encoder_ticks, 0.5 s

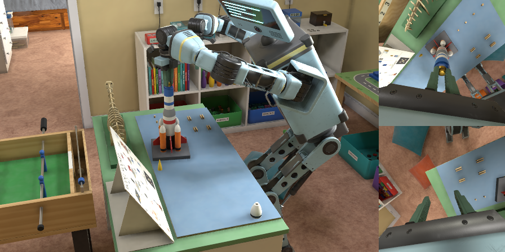R joints 130 65 -81 122 103 -103 58, 417 -302 270, 0 0 -100, 0 100 0, 59. L joints 142 18 -93 69 -72 101 3, 581 105 351, 0 0 -100, -76 -65 0, 16. Torso joints 360. Base. Camera 652 1841 1096, -8 -87 -48, -100 9 0
3528,2787,1125,3435,3218,878,2713,59,3665,2250,995,2832,1229,3197,2084,16,360,0,0,2048

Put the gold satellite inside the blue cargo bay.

3528,2786,1125,3434,3218,878,2713,59,3661,2252,995,2833,1231,3196,2084,35,360,0,0,2048
